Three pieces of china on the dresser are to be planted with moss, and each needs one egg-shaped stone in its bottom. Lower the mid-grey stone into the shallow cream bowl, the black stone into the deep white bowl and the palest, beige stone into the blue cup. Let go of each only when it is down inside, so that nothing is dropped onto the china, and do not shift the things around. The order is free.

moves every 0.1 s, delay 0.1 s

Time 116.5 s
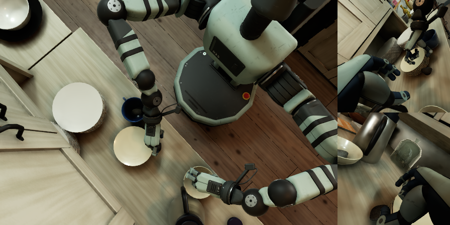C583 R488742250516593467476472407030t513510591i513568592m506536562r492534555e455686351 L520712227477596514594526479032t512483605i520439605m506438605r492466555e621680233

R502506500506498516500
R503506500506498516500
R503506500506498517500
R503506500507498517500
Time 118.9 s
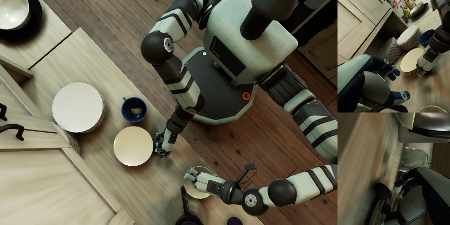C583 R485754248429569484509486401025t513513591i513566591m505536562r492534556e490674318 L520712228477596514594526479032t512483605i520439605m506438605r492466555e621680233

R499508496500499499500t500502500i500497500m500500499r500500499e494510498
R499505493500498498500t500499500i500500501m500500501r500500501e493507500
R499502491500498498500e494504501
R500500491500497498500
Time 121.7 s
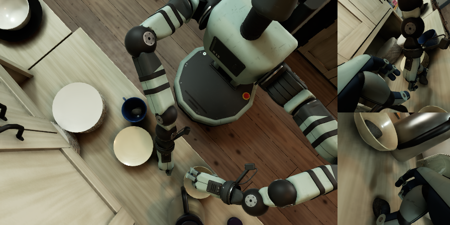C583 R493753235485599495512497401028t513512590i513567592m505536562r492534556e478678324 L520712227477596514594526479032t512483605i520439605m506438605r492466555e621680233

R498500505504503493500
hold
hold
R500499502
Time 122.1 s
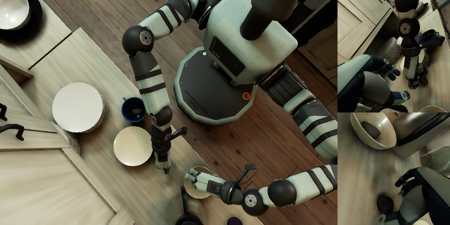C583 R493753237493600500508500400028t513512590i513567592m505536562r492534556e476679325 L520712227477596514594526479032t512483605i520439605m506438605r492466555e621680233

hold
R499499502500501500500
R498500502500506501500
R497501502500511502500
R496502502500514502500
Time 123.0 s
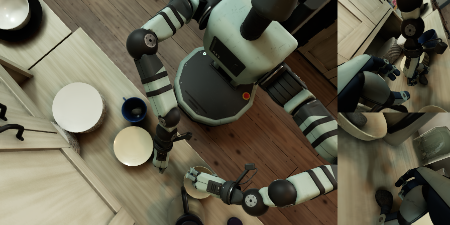C583 R490754238490599503481501402028t513512590i513567592m505536562r492534556e479679322 L520712227477596514594526479032t512483605i520439605m506438605r492466555e621680233

R497502502500513502500
R497503502500510501500
R497504502500507501500
R498506502
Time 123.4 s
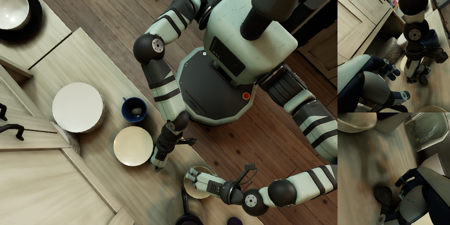C583 R488755238488599505462500407028t513512590i513567592m505536562r492534556e484679318 L520712227477596514594526479032t512483605i520439605m506438605r492466555e621680233

R499508501
R500510501
R500509502
R500505502
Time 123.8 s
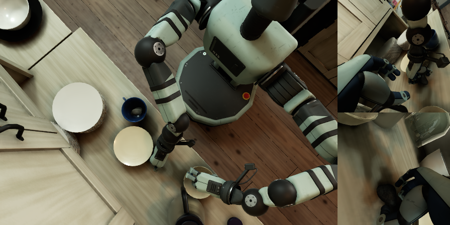C583 R488759238487599505460500408028t513512590i513567592m505536562r492534556e484682317 L520712228477596514594526479032t512483605i520439605m506438605r492466555e621680233

hold
hold
R500500501
R501501501
R502502501
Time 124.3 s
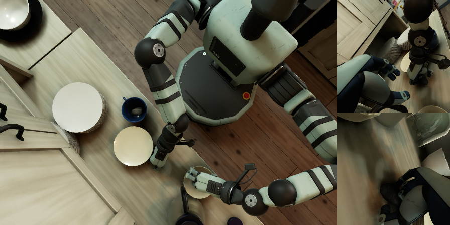C583 R487761238487599505460500408028t513512590i513567592m505536562r492534556e484682317 L520712228477596514594526479032t512483605i520439605m506438605r492466555e621680233

R502502501
Rt500501500i500498500
Rt500505500i501495500
Rt501508500i501492500
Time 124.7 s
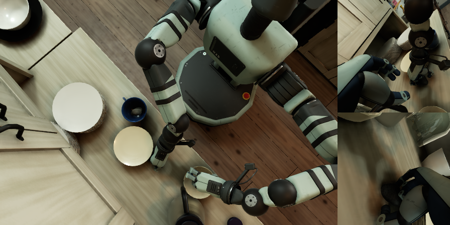C583 R488761238487599505460499409026t513512590i513566592m505536562r492534556e484682316 L520712228477596514594526479032t512483605i520439605m506438605r492466555e621680233

R501501502t501509500i501495500
Rt500501500i500500499
R501500502t500499500i500501499
Rt500499500
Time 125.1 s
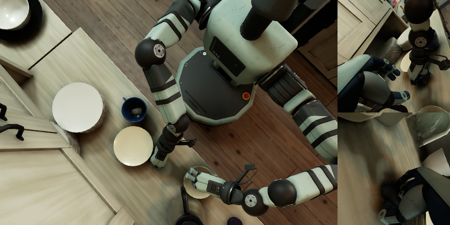C583 R488761238487599505460500408018t514519591i514563592m505536561r492534556e484682316 L520712227477596514594526479032t512483605i520439605m506438605r492466555e621680233

Rt501503500
Rt500500499i500499500
Rt500502499i500496499m500500499r500500498
Rt500502499m500500497
Ri501496499r500500497
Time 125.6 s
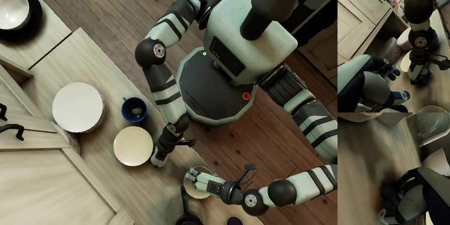C583 R488761238487599505460500408016t514520590i514562591m505536560r492534554e484682316 L520712227477596514594526479032t512483605i520439605m506438605r492466555e621680233

Rt500502500m500500497
Rm500500497r500500498
R500500501r500500498
Ri500499500
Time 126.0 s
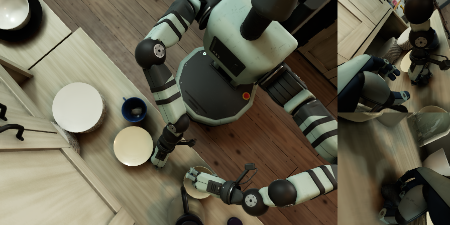C583 R488761238487599505460500408015t514521590i514560591m505536556r492534552e484682316 L520712228477596514594526479032t512483605i520439605m506438605r492466555e621680233

R500500501r500501499
Rm500500501
R500501501
hold
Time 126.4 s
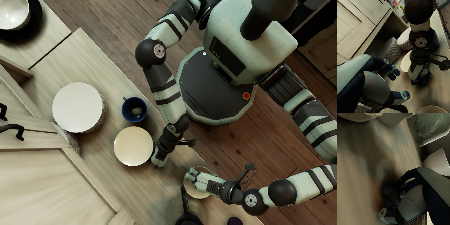C583 R488761238487599505460500408015t514521590i514560591m505536556r492535551e484682316 L520712228477596514594526479032t512483605i520439605m506438605r492466555e621680233

hold
R500500502
Ri500498500
Rt501503500i500497500
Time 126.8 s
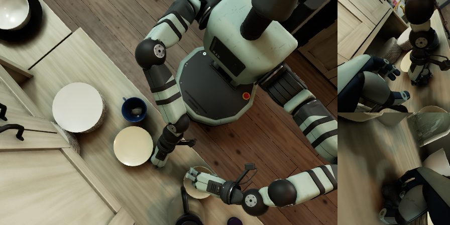C583 R488761238487599505460500408015t514521590i514561591m505537557r492535551e484682316 L520712228477596514594526479032t512483605i520439605m506438605r492466555e621680233

Ri500497499m500500499r500500499
Rt501504500i500496499r500501498
R500500501m500501498
R500499501
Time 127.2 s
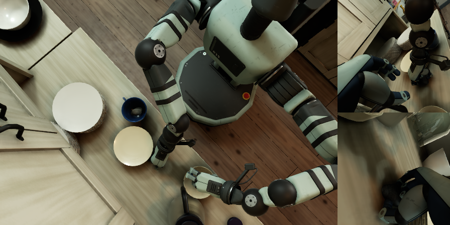C583 R488761238487599505460500408014t514521590i514559591m505537556r492536549e484682316 L520712228477596514594526479032t512483605i520439605m506438605r492466555e621680233

R500498501r500500499
R500496501
R501494501t500502499i500499499
R502492501i500499500m500499501r500500501
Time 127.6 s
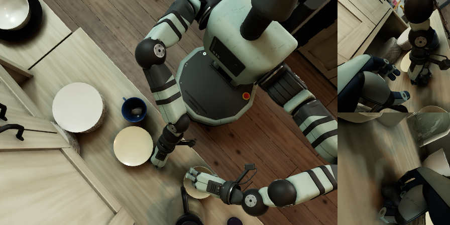C583 R488760238487599506460500408014t515522591i514559591m505538555r492536548e484682316 L520712227477596514594526479032t512483605i520439605m506438605r492466555e621680233

Rm500499502r500499502
hold
R500499501t500503499i500498499
hold
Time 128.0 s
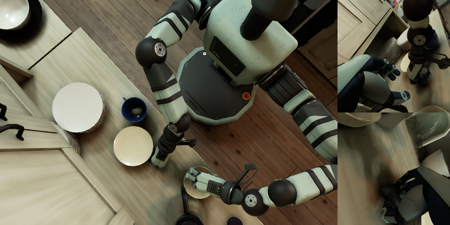C583 R489759238487599505460500408014t514522590i514560592m505537556r492535550e485681317 L520712228477596514594526479032t512483605i520439605m506438605r492466555e621680233

R501498501 L500500501t500501500i500499500
R507493501 L499504503499501503500t500502500i500498500m500498500
R513489501 L498509505499503506500
R514489501498500497500 L498514506499504509500m500499500
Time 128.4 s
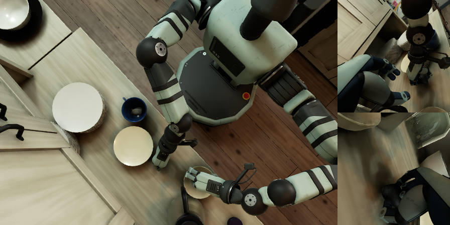C583 R490757238487599505460500408014t514522590i514560591m505537556r492535550e486680316 L519713228474596514593528478035t512484605i520437605m506437605r492466555e621681233

R509492502497500492500 L496516506498504510500
R505495503495500488500 L495517506498504511500
R505496503494500485500 L494517507498505511500
R505496503493500484500 L495517507498505511500
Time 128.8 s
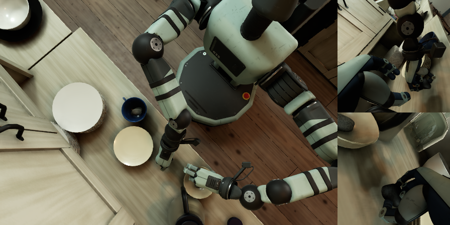C583 R495755238500600500460500408014t514522590i514560591m505537556r492535550e482679319 L517720230461591514586541471036t512485605i520437605m506436605r492466555e625689232

R506495503493500484500 L496518507498505511500
R506496503493500484500 L496518506498505511500
R507496502493500483500 L496517506498505511500
R506497503493500483500 L496517506498505511500
